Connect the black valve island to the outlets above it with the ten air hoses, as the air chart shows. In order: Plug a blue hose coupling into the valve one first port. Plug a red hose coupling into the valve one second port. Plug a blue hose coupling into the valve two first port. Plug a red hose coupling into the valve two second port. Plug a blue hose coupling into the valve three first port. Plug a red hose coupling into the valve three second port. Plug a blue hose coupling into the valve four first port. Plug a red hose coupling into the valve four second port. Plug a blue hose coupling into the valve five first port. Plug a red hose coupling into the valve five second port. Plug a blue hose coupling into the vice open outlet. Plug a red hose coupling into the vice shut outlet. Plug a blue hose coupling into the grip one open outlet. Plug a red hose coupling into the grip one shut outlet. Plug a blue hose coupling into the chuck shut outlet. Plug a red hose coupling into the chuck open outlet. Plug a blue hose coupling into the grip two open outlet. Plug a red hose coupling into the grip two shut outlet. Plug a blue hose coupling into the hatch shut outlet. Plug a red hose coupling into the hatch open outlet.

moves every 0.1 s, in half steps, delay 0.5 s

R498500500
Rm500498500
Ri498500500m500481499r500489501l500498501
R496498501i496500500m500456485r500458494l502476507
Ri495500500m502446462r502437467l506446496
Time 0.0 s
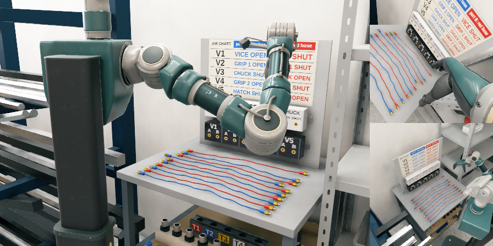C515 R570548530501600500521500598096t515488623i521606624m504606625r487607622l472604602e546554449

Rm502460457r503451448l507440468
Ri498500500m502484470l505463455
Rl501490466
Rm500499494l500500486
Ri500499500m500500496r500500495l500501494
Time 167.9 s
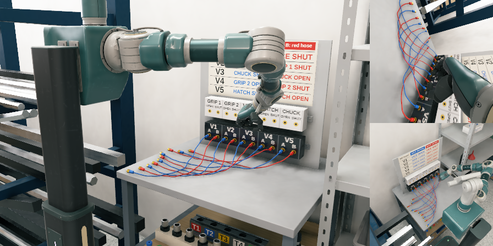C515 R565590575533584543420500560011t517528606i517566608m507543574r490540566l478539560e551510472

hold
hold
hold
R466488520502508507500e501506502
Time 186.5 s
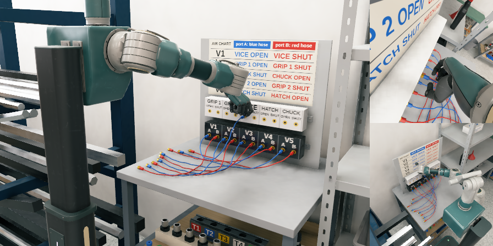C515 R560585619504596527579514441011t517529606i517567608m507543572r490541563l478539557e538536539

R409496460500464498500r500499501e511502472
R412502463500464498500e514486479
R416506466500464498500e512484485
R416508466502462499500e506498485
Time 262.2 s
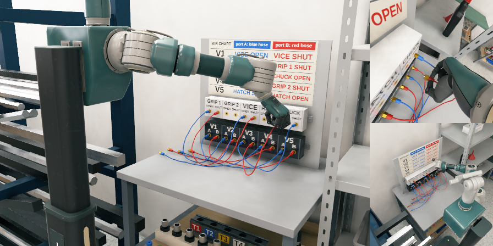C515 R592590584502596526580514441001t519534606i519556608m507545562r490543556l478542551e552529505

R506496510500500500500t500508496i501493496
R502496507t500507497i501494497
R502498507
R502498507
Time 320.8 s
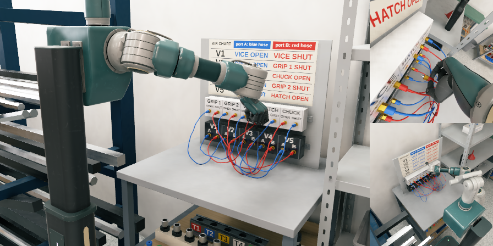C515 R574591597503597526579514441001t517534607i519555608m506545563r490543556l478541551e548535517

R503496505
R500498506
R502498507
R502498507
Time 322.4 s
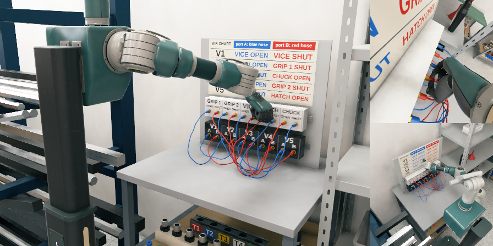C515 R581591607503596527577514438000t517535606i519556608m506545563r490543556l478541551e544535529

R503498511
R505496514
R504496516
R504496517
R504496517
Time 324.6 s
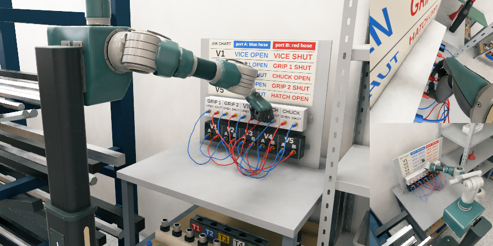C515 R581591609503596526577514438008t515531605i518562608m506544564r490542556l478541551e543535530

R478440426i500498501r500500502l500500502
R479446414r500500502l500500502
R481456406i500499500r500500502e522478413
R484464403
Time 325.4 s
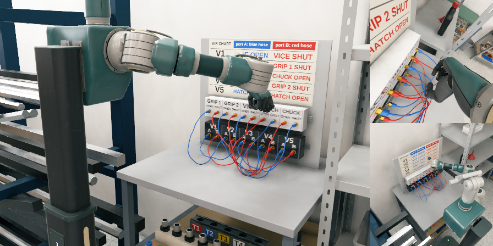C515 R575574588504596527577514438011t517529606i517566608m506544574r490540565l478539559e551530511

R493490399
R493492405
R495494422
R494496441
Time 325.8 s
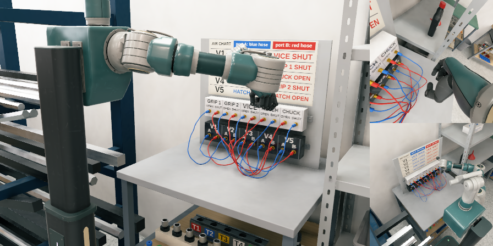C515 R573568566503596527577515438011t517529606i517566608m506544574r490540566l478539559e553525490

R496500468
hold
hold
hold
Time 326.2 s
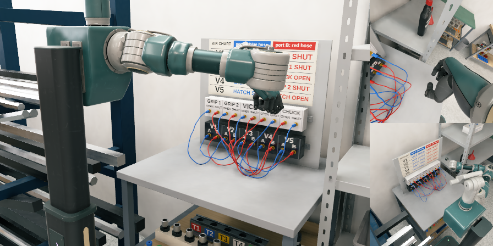C515 R572566545503596527577514438011t517529606i517566608m506544574r490540566l478539559e550521468

hold
hold
hold
R496498499
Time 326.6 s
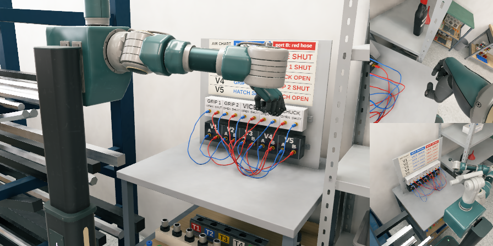C515 R571566539503596526577514438011t517529606i517566608m506544574r490540566l478539559e547518460

hold
hold
hold
hold
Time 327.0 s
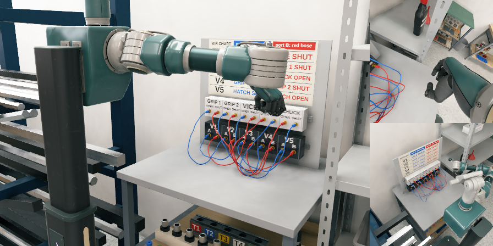C515 R571566539503596526577514438011t517529606i517566608m506544574r490540566l478539559e547518460

hold
hold
hold
hold
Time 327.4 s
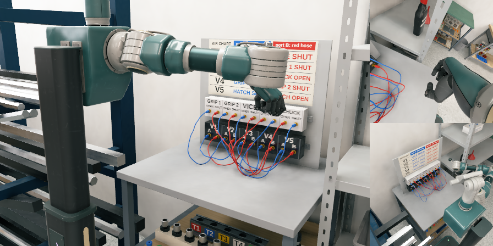C515 R571566539503596526577514438011t517529606i517566608m506544574r490540566l478539559e547518460

hold
hold
hold
hold
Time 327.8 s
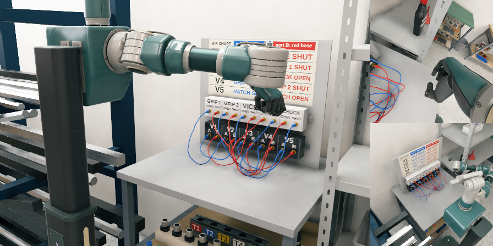C515 R571566539503596526577514438011t517529606i517566608m506544574r490540566l478539559e547518460

done
